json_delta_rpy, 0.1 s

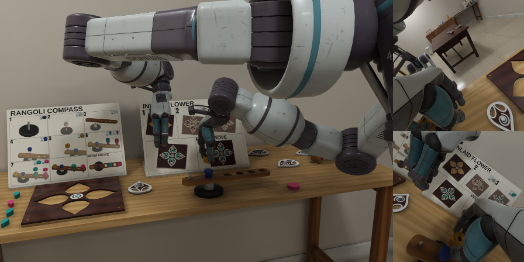R 589 211 127, 1 -1 -100, 100 0 1, 28, tips 21 35 152, 33 82 154, 8 83 154. L 652 366 175, 0 0 -100, 100 0 0, 8, tips 21 -44 153, 34 -72 155, 9 -72 154. Base. Camera -558 493 514, 95 -20 -25, -21 -98 -2

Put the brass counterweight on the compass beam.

{"right": {"position": {"x": -3.7, "y": 12.9, "z": -4.4}, "grip": 0.11}, "left": {"grip": 0.07}}
